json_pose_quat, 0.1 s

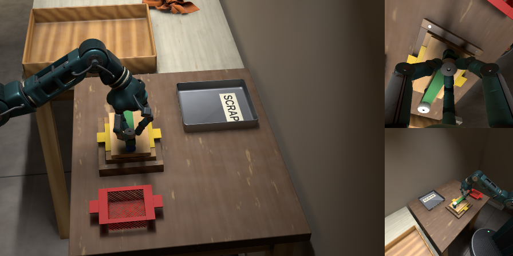R 348 -343 118, 0 0 -100, -47 88 0, 23, tips 0 -21 152, 18 10 152, -15 9 151. Base. Camera -622 -904 1061, 71 28 -64, 39 -92 2
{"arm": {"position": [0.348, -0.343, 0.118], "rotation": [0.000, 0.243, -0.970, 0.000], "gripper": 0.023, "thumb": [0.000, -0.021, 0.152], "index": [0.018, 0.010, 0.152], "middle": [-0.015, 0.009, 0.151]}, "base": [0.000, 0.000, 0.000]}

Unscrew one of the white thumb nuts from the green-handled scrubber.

{"arm": {"position": [0.349, -0.343, 0.118], "rotation": [0.000, 0.240, -0.971, -0.001], "gripper": 0.010, "thumb": [0.000, -0.022, 0.152], "index": [0.019, 0.010, 0.152], "middle": [-0.016, 0.009, 0.151]}}
